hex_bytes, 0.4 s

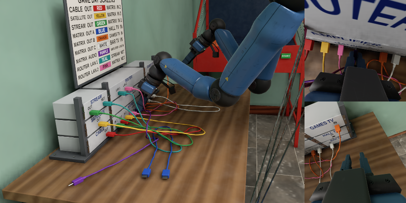R 155 274 1495, -60 73 32, 47 0 88, 27. L -74 405 1219, -47 87 15, 30 0 95, 11. Base. Camera 446, -2 30 95, 100 6 0

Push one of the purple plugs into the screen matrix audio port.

800800800800800800B6F8677FC836800800800FFF800800800
